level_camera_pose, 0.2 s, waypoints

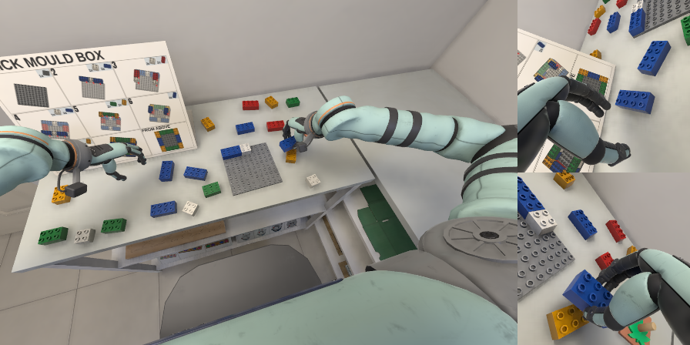R 119 455 363, 0 100 -1, -45 0 89, 26, tips 12 22 104, 20 60 106, 5 60 105. L -318 442 249, 0 100 0, -50 0 -87, 46, tips 13 -10 104, 20 -69 105, 6 -69 106. Base. Head -15 53. Camera 529, 3 87 49, 100 -4 0
R530614341500600499455500589026t500500500i500500500m500500500 L421610312500600500450500413046t500500500i500500500m500500500 B500500500 E500500

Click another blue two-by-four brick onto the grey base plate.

R518614344500600500462500592011t504530488i498484495m499485495 L420611312500600500450500413047t500501500
